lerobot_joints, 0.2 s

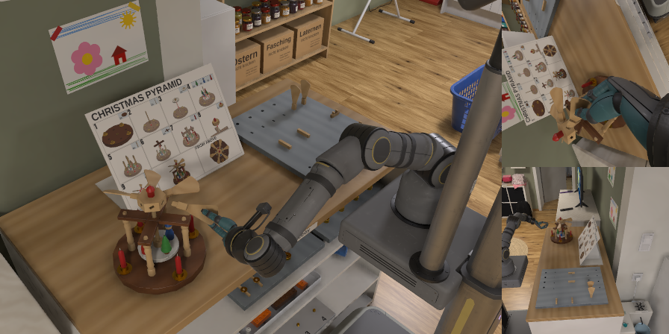R joints -71 56 24 62 95 -90 91, 320 495 197, 98 13 17, 21 -38 -90, 0, tips 13 32 104, 20 41 105, 5 43 105. Torso joints 584. Base. Camera -309 976 971, 56 -54 -63, -69 -72 1
{"j1.pos": -70.9, "j2.pos": 55.9, "j3.pos": 23.7, "j4.pos": 62.5, "j5.pos": 95.3, "j6.pos": -90.2, "j7.pos": 91.4, "grip.pos": 0, "thumb_x.pos": 12.9, "thumb_y.pos": 31.9, "thumb_z.pos": 104.0, "index_x.pos": 20.3, "index_y.pos": 41.3, "index_z.pos": 105.3, "middle_x.pos": 5.0, "middle_y.pos": 43.0, "middle_z.pos": 104.8, "t1.pos": 584.4, "forward.pos": 0.0, "left.pos": 0.0, "turn_left.pos": 0.0}

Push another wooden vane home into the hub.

{"j1.pos": -71.8, "j2.pos": 61.4, "j3.pos": 23.8, "j4.pos": 51.4, "j5.pos": 96.6, "j6.pos": -91.7, "j7.pos": 85.2, "grip.pos": 0, "thumb_x.pos": 15.8, "thumb_y.pos": 46.1, "thumb_z.pos": 98.9, "index_x.pos": 17.7, "index_y.pos": 33.8, "index_z.pos": 102.5, "middle_x.pos": 4.8, "middle_y.pos": 37.8, "middle_z.pos": 102.3, "t1.pos": 584.4, "forward.pos": 0.0, "left.pos": -0.1, "turn_left.pos": 0.0}
